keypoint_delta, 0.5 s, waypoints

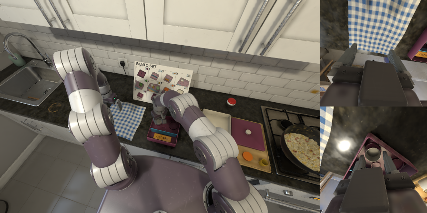R -5 783 446, 0 100 1, 86 0 50, 52. L -297 660 469, 0 100 0, 97 0 -25, 94. Base. Camera 828, 0 81 58, 100 0 0

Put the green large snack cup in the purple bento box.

R573468454477500510522500491 L500500499501500501501499501
